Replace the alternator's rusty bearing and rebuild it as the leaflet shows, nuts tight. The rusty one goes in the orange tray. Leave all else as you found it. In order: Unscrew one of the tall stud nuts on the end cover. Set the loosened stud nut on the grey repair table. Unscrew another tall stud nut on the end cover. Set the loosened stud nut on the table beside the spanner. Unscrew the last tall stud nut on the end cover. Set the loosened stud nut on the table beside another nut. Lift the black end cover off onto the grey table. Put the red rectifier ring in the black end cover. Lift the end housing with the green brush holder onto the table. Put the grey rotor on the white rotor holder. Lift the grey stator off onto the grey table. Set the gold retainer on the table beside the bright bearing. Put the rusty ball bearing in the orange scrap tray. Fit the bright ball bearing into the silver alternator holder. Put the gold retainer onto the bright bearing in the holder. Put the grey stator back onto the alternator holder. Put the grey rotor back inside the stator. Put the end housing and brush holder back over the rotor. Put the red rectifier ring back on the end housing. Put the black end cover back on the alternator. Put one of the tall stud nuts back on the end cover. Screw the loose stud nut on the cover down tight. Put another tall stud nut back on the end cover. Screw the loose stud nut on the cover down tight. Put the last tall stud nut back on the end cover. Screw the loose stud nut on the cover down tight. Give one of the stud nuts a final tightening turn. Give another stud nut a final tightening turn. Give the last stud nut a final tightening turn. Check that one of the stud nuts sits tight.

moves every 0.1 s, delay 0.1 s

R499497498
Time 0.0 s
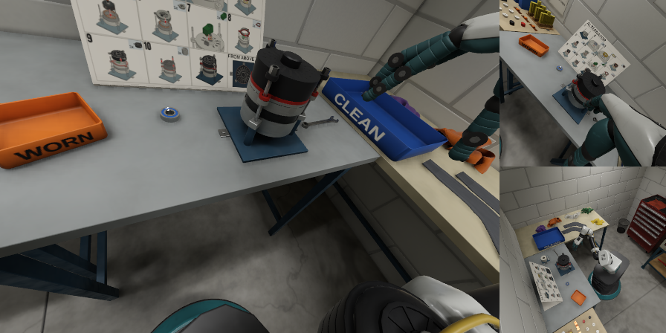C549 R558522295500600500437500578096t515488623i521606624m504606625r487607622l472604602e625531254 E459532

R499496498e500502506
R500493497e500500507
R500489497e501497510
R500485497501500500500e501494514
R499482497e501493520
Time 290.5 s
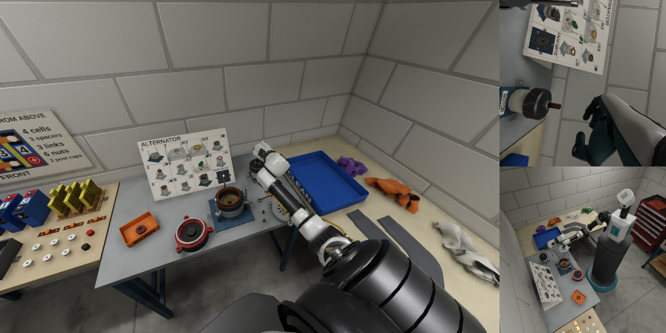C543 R518636422536550579414486548013t517527606i518566607m506544574r490540566l479539560e552626302 E463541

R489514517508489491500
R488516517509487490500
R489515517510487490500
R490513515509489492500
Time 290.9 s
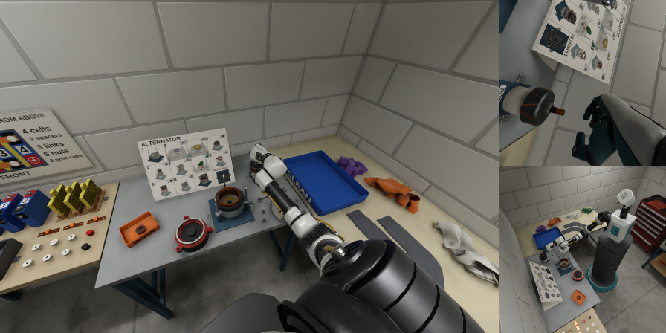C543 R513642430528537588406493533013t517527606i518566607m506544574r490540566l479539560e546625305 E463541

R492512513508490493500
R493510512507492494500
R493509512506493495500
R493506509505495497500
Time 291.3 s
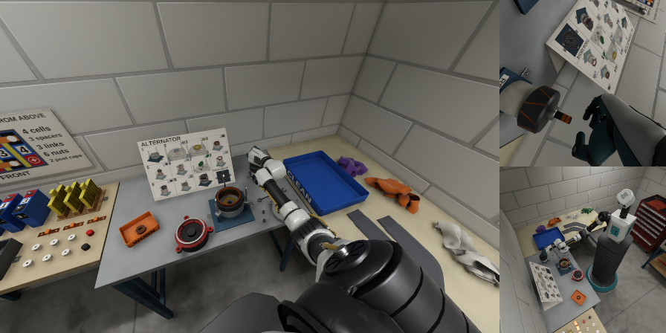C543 R510647436519525595402499520013t517527606i518566607m506544574r490540566l479539560e541623309 E463541

R496502504
hold
hold
hold
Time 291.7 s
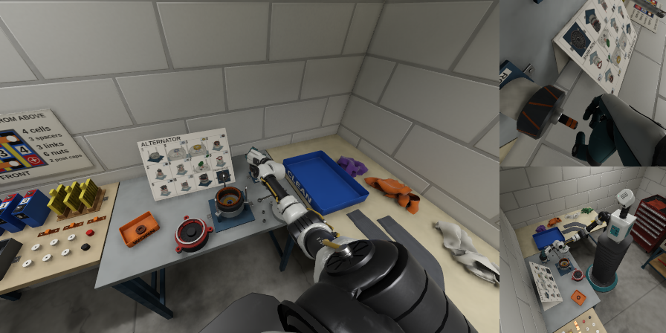C543 R508649438517522596401500517013t517527606i518566607m506544574r490540566l479539560e541621311 E463541

hold
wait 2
R499497497
hold
R499497497
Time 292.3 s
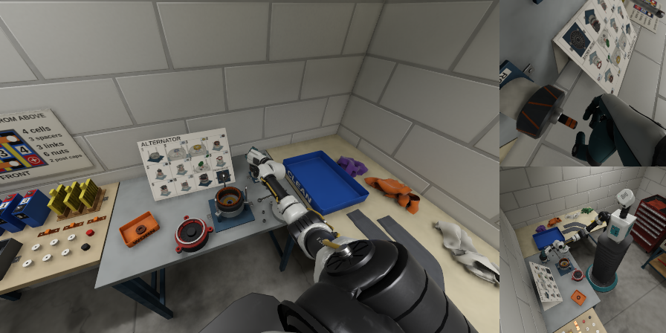C543 R508649438517522596401500517013t517527606i518566607m506544574r490540566l479539560e541622311 E463541

hold
hold
R502502497
R504508497
R505513497
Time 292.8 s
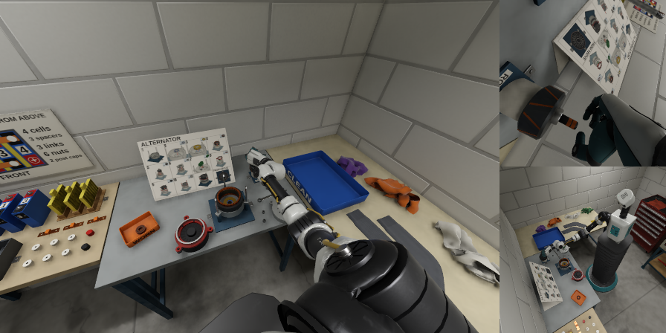C543 R509651438517522596401500517013t517527606i518566607m506544574r490540566l479539560e541621311 E463541

R502514497
R501513498
R499510498
R499505498
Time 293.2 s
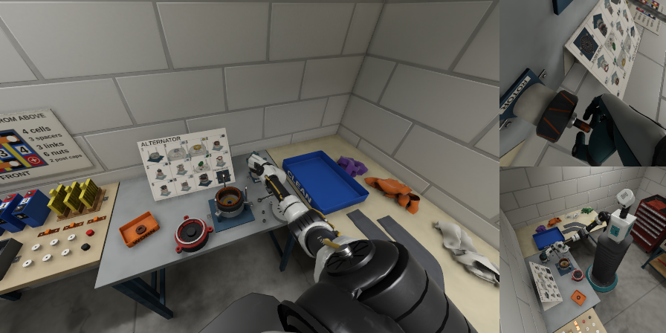C543 R510657438517522596402500517013t517527606i518566607m506544574r490540566l479539560e541620312 E463541

hold
hold
Rt500505500i500495500
hold
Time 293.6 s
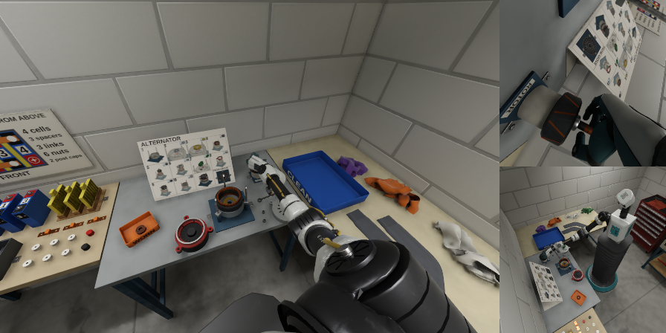C543 R510658438517522596401500517011t517528606i518565607m506544574r490540566l479539560e541620313 E463541

Ri500495500
Ri500495500
Rt500497500i500495500
Ri500495500
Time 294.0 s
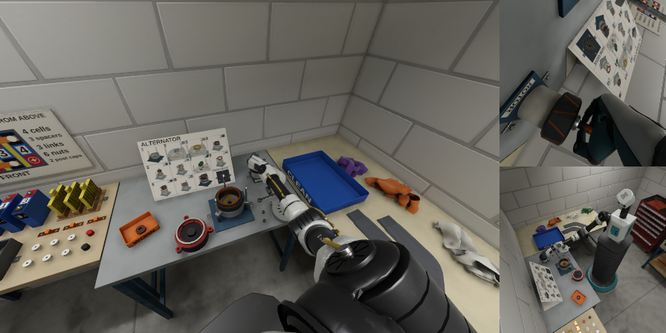C543 R510658438517522596401500517005t517531607i518559608m506544574r490540566l479539560e541620313 E463541

Rt501503498i501496498l500500499
Rt502516492i503487491m500500498r500500498l500500498
Rt503526486i505480484m500500497r500500497l501500497
Rt503526484i505477482m500500497
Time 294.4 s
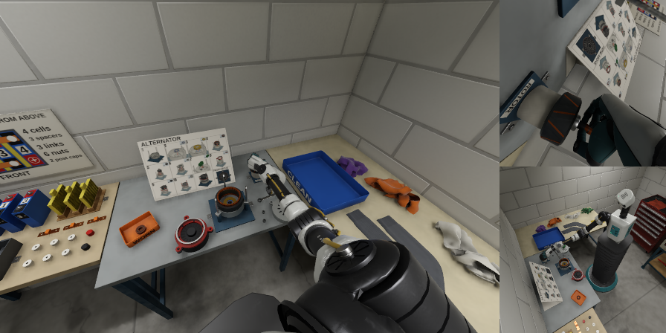C543 R510658438517522596401500517002t518534605i519557607m506544572r490540564l479539558e541620313 E463541

R500497497t504526484i506476482m500500497r500500497l501501497
Rm500500497r500500497
Ri506475481m500500497l500500498
Ri506475480m500500497r500500497l500500498
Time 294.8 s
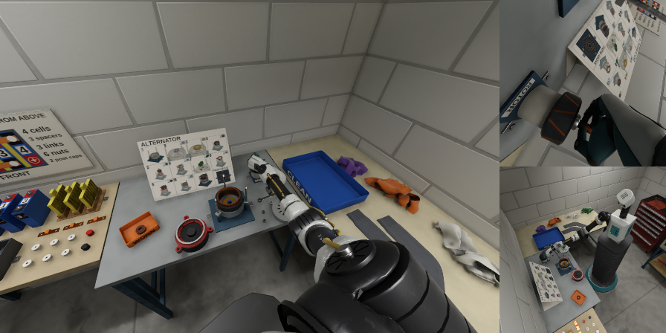C543 R510658438517522596401500517000t518535605i518558607m506544568r491540561l479540555e541620312 E463541

hold
Rm500500497r499501497l500501498
R499496497
R499494497m500500497l500501498
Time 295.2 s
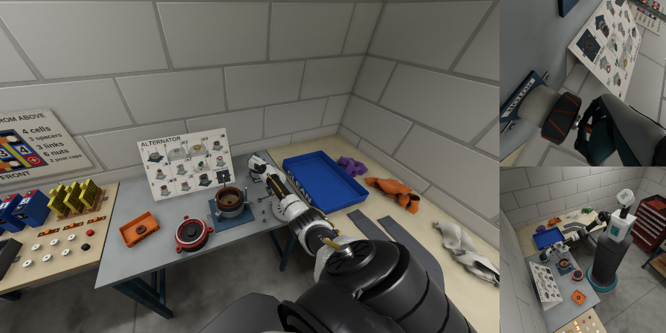C543 R510658438517522596401500517000t518535605i519558607m506544565r490541558l479541553e541620312 E463541

R499492497
R500491498t503524483m500501498r500501499
R499487498
R499483498
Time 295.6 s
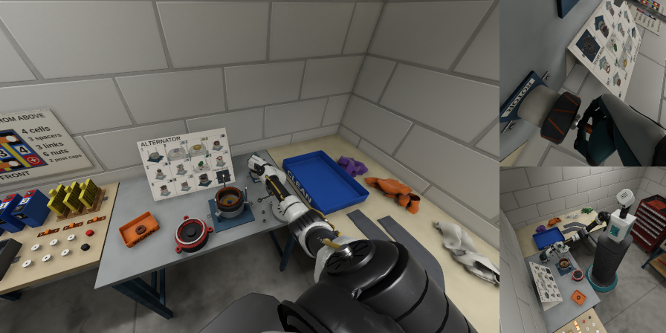C543 R510657437517523596401500517001t519535605i519558608m506545563r490542557l478541552e541621311 E463541

R499474498r500502499l500501499
R499464498
R498455496t502525482
R498453494500499500500
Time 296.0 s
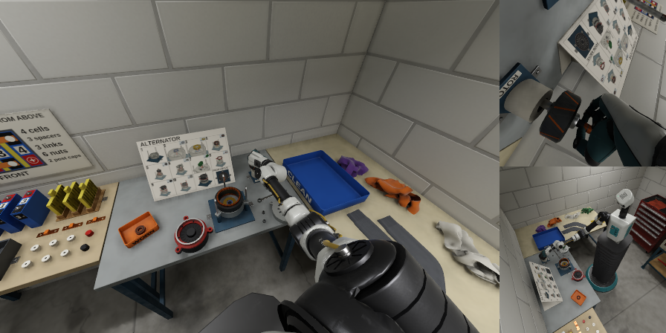C543 R510648436516522596401500517001t520536606i519558608m506545562r490543556l478542551e543622308 E463541

R494454488501497500500
R488459478501495499500
R483466468501494499500
R479470462501492499500
